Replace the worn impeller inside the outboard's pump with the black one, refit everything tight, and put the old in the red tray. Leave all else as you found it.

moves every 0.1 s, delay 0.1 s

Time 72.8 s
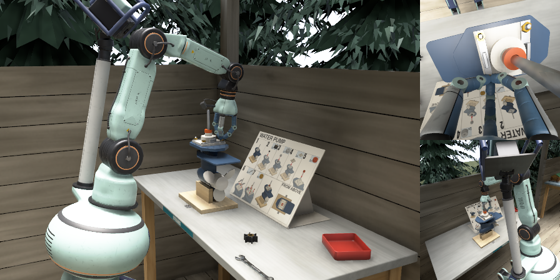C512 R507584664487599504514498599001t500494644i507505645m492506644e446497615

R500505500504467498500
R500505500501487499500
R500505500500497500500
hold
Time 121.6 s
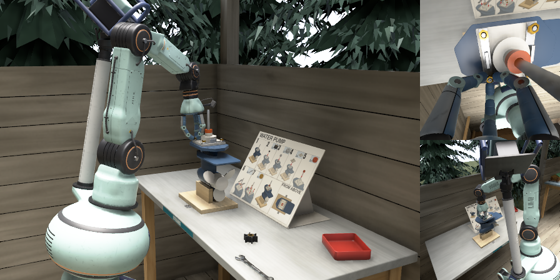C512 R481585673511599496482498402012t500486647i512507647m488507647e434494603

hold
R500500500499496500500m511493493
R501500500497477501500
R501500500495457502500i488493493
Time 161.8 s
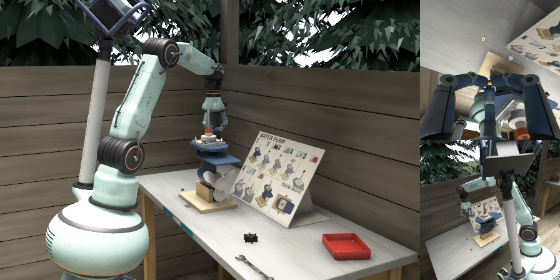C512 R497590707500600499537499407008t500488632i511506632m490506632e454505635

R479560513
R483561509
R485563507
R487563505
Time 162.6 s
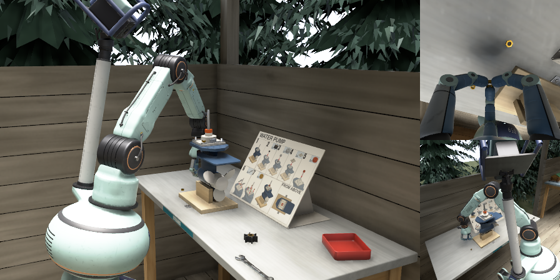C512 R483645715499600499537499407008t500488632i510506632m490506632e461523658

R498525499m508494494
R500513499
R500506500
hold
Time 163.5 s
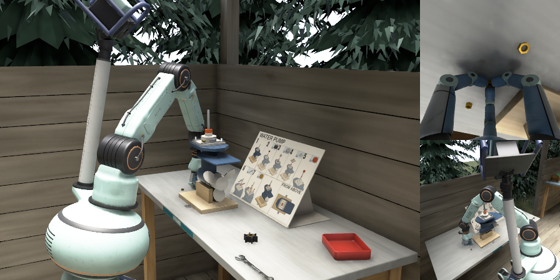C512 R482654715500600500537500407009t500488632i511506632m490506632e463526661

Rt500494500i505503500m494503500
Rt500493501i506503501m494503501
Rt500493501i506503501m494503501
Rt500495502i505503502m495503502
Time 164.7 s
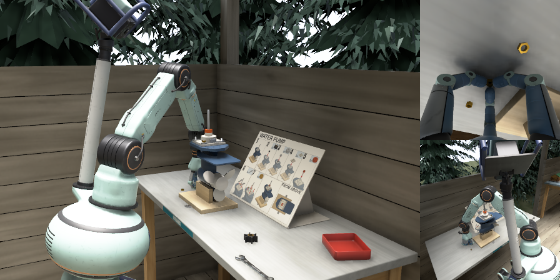C512 R482654715500600500537500407014t500485630i512507629m488507630e462526661

R500491499
R495483498500498500500
R486475495500494500500
R477465491500490500500
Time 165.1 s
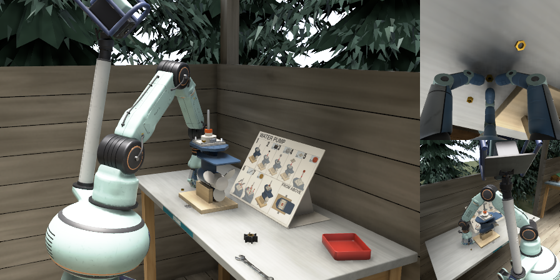C512 R481650715500600500538500408022t500481633i516510633m484509633e461523659

R470454486500485500500
R467447482500480500500
R468446478499477500500
R472446473499472501500
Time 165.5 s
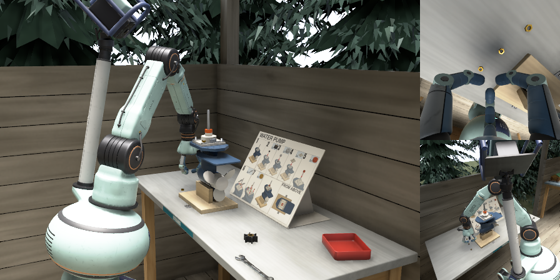C512 R469631709501600501557500418022t500481633i516510633m484509633e452510646

R476446468499467501500
R482447463499461501500
R490450458498456501500
R498455455498453501500
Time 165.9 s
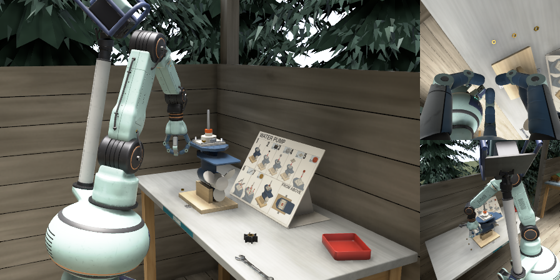C512 R459608696501600501589500455022t500481633i516510633m484510633e443498623

R507463455499454501500
R515471457499456501500
R522477460498457500500
R528483465498461500500
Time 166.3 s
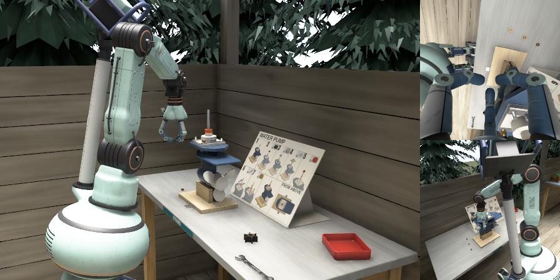C512 R462591676500600501598500522022t500481633i516510633m484510633e434494600

R534486467499462500500
R539489470499466500500
R543493474499470499500
R540496480499476499500
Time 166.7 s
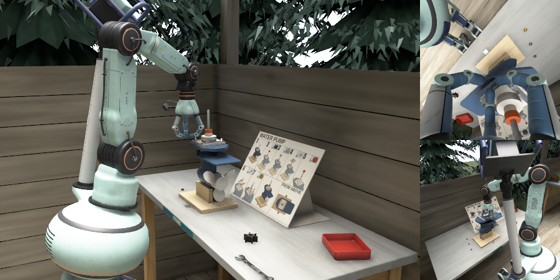C512 R476584662499600501571500571022t500481633i516510633m484510633e427494595

R533497487499482499500
R520499493499490499500
R509500497499496499500
hold
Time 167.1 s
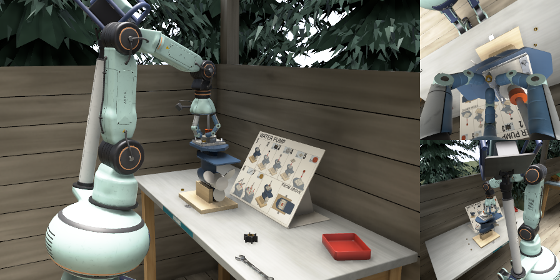C512 R489583656499600501549500587022t500481633i516510633m484510633e427493601

hold
hold
hold
R500505500500492500500
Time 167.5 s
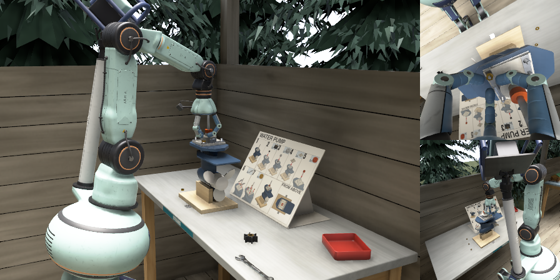C512 R490583656500600500548500588022t500481633i516510633m484510633e427493601

R500510499499485500500
R500512499499488500500
R500512500500493501500
R500508500
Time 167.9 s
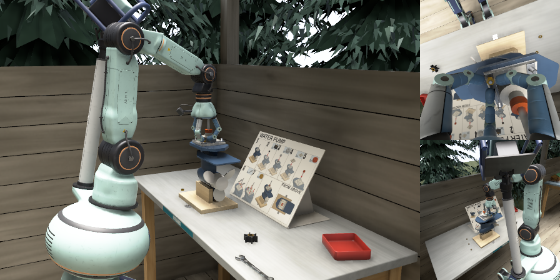C512 R490587655500600500534500594022t500481633i516510633m484509633e428493602

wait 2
Rm500502500
Rt500506500i496497500m505499500
hold
Ri495497500m505498500
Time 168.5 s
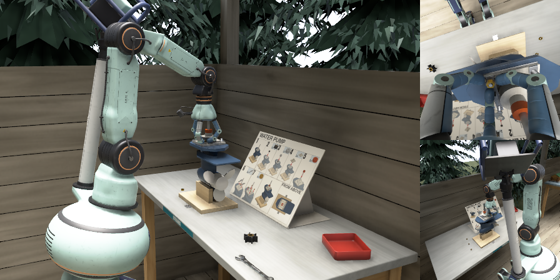C512 R490589655500600500533500594018t500484633i515509633m485508633e429493603

Rt500504500i495497500m505498500
Rt500504500i495497500m505498500
Rt500500499i499499499m501500499
Rt500502498i495497496m504498497
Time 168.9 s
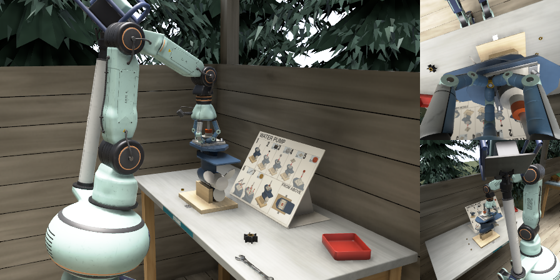C512 R490588655500600500533500594010t500488633i512506634m488506634e429493602

Rt500504496i492496493m508497494
Rt500506495i490495492m510496493
R500496500t500506496i491495493
R500493501
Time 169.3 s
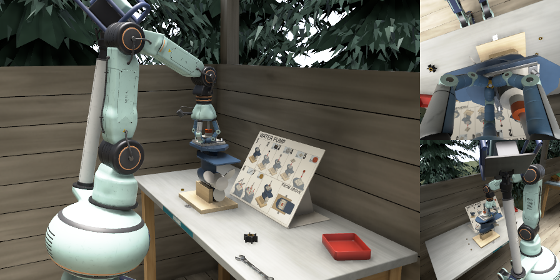C512 R490589655499600500533500594008t500488632i511506632m489505632e429493603

R500491501
R499490500
R488489501
R475489503
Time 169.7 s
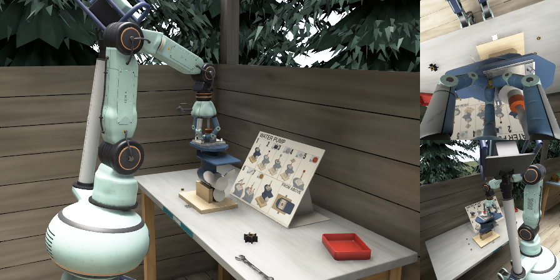C512 R490585656500600500533500595008t500488631i510506632m489506632e428493601

R459495508
R448505513500500500500
R446517518
R448528522
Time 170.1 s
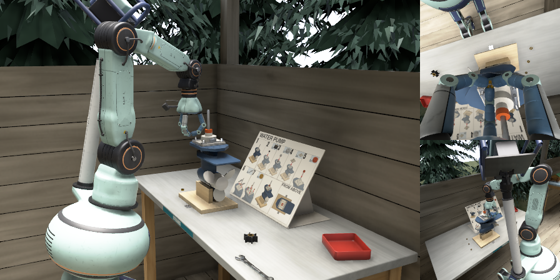C512 R473583659501600499533500595008t500488631i510506632m489506632e424494592

R454537525
R460543528
R468548531
R476553532
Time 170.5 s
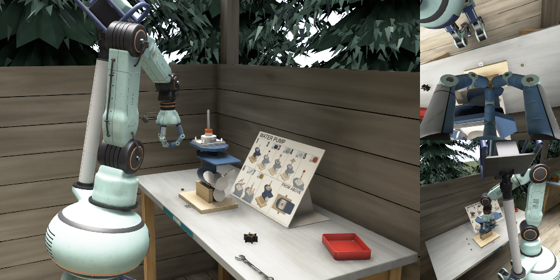C512 R451601671501600499533501595008t500488631i510506632m489506632e436494601

R488554533
R497556534
R508556534
R518554534
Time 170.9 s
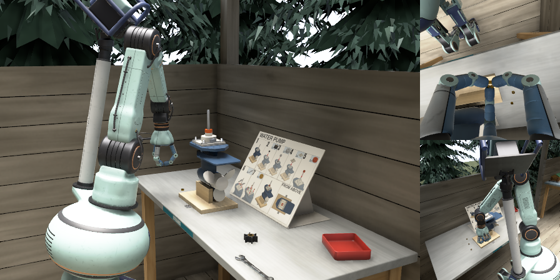C512 R446621683500600498533501594008t500488631i510506632m489506632e441497622

R527550532
R531547529
R524542520
R515536511
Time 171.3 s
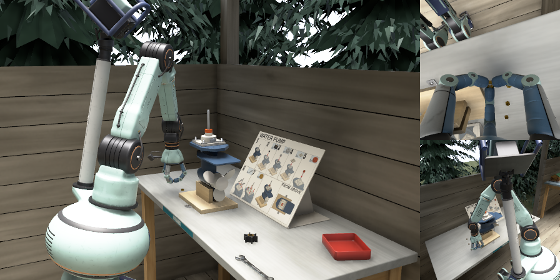C512 R456643697499600498533502594008t500488631i510506632m489506632e450510647

R508525505i492494494m508495494
R503514501
R501507499
hold
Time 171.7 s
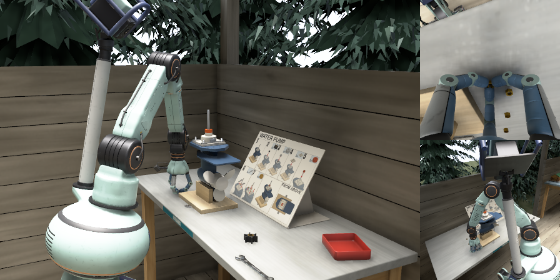C512 R460654700500600499533501595008t500488631i511506632m489505632e454517656

hold
Rt500502499i496497498m504498498
Rt500501500i499500500m501500500
Rt500498500i502501500m498501500
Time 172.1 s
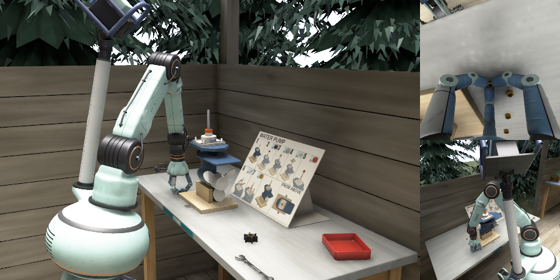C512 R460655700500600500533500595009t500488632i511506632m489505632e454517656

R500502500t500496500i504502500m496502500
Rt500495500i504502500m496502500
hold
Rt500497501i503502501m497502501
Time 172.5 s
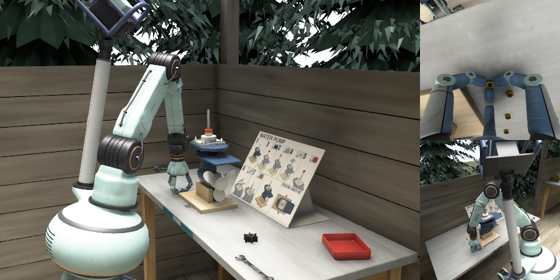C512 R460655700500600500533500594015t500484631i513507631m486506631e454517656

Rt500497501i503502501
R500500499
R500498499m498502501
R500498500m499501501
hold
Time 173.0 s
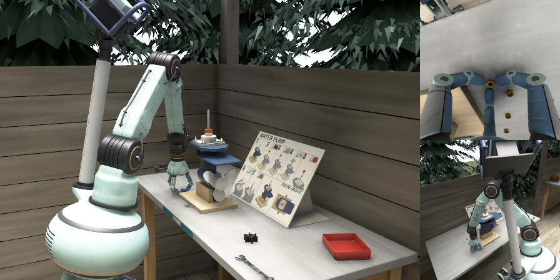C512 R460654700500600500533500594022t500481632i516509632m483508632e454517655

hold
Rm500501500
Ri500500501
R500496500
R500491500
R500487500500491500500
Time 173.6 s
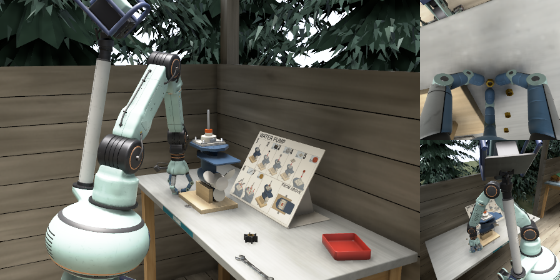C512 R460653700500600500533500594022t500481632i517509632m483509632e454516655

R500483500500476500500
R500482500500465500500t500500501
R500481500500458500500
R500483500499460500500
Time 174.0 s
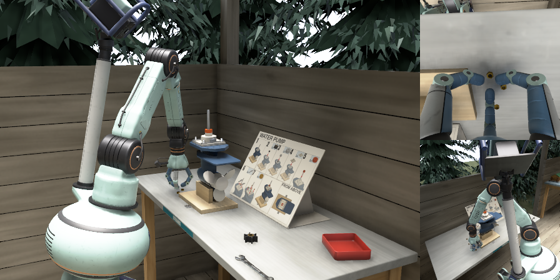C512 R460646700500600500502500600022t500481632i517509633m483509632e452512650

R500486500499470500500
R500491500500482501500
R500496500500492501500
R500499500500498500500
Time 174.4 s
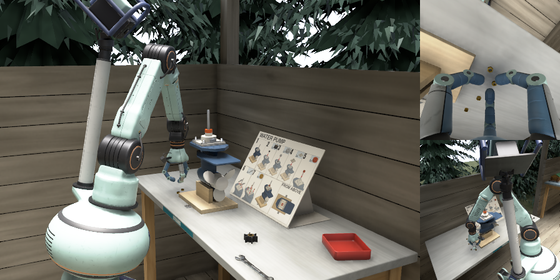C512 R460640700500600500458500591022t500481633i517509633m483509632e451509646

hold
hold
Rt500498502i502502502m498501503
Rt500485510i513508511m487508511
Rt500464516i533520517m467519517
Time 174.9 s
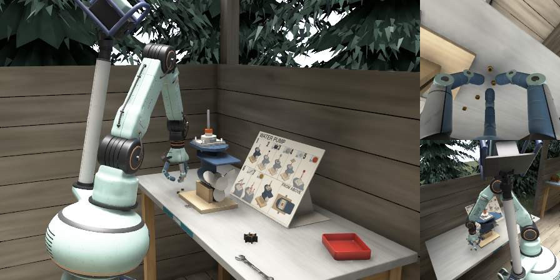C512 R460640700500600500456500590023t500480633i517509633m483510633e450509646

Rt500447511i547527511m454527511
Rt500455503i541524502m459524502
Rt500472497
hold
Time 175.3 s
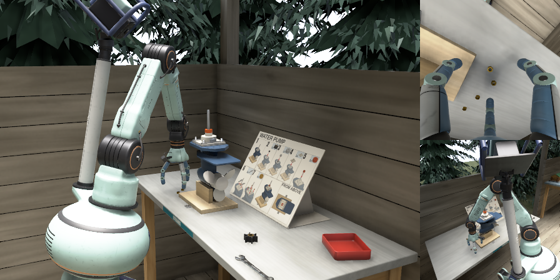C512 R460640700500600500456500590125t500429649i561535649m439535649e451509646

Rm497502499
hold
Rt500501500i499499500m501499500
R499497499t500514500i489494500m511493500
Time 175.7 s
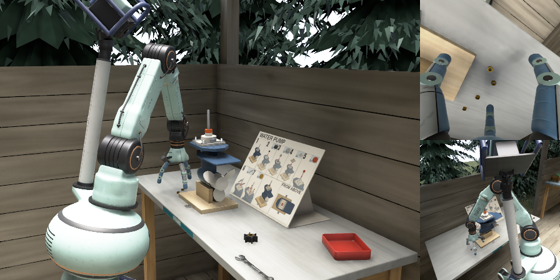C512 R460640700500600500456500590142t500418646i571541646m429541646e450509646

R497492496
R494485493t500511500i490494500m510494500
R492479490t500506500i491494500m510494500
R490472486t500505500i490494500m511494500
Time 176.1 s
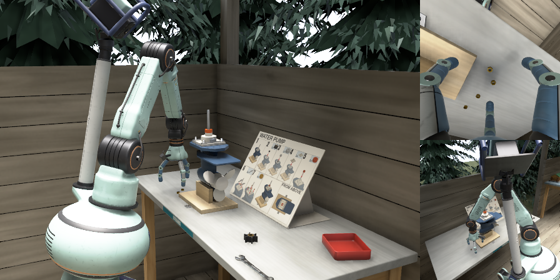C512 R459637699500600500456500590122t500431647i560535647m440534647e449507643

R488467483t500505500i490494500m510494500
R488463481t500506500i490494500m510494500
R489462479t500507500i490494500m510494500
R490461477t500508500i490494500m510494500
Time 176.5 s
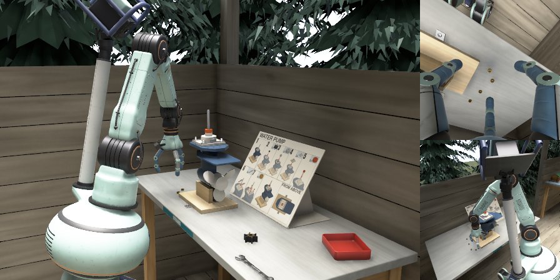C512 R454623692500600500456500590099t500438647i548528647m453527647e444500629

R492462476t500509500i490494500m511494500
R496463475t500509500i490494500m511494500
R498463473500500501500t500509500i489494500m511494500
R501464472t500511500i489494500m511494500
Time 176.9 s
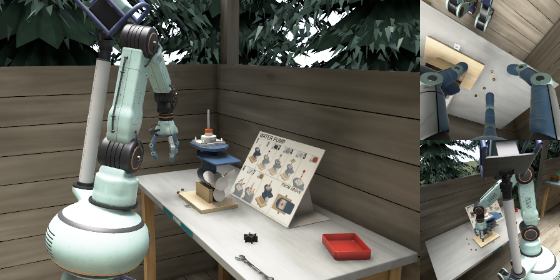C512 R451606681500600501456500590073t500449647i536520647m465520647e438495609

R505466471t500512500i490495500m506497500
R509468470t500512500i495497500m505497500
R513469469500500501500t500512500i496498500m503498500
R518473469t500502499i497498499m503498499
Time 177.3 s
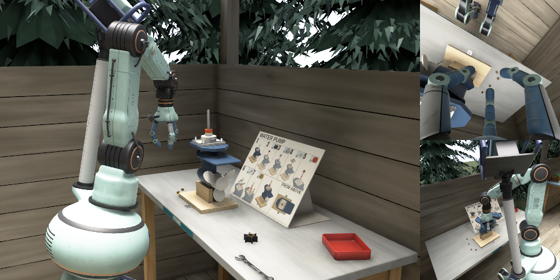C512 R453591668499600501456498590048t500463647i525514647m475515647e432494590

R523475468500500500500t500504499i493496498m508496498
R526480471500500500500t500505500i499500500m501500500
R528484475t500505500i496498499m504498499
R531488479500500500500t500508498i493496497m507496497
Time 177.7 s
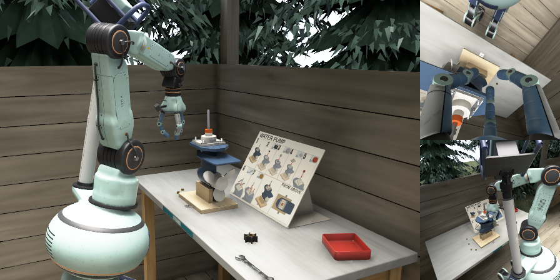C512 R464579654498600503456496590035t500471646i520512646m480512646e417496582

R536491481t500501500i503501500m497501500
R539495486500500500500t500500501m495503502
R544498492i506503502
R545501501500501500500
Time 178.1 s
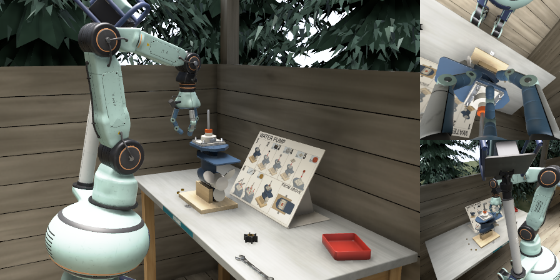C512 R479576647497600505456494590035t500474646i521512646m479512646e415494594

R543504510m499500500
R536506517501500499500
R527506520
R517504519
